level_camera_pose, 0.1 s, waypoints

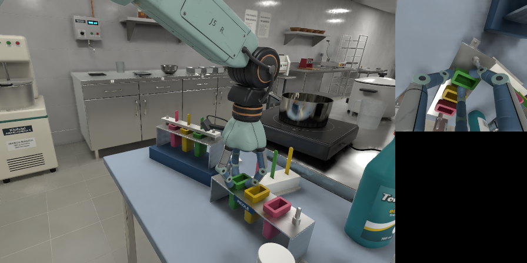R 105 285 442, -1 100 1, 85 0 53, 33, tips 0 -24 146, 23 13 146, -20 12 146. Base. Camera 380, 1 36 93, 100 -4 0
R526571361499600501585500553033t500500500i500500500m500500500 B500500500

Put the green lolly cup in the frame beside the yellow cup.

R526572361499600501585500553019t500503499i494498498m506498498
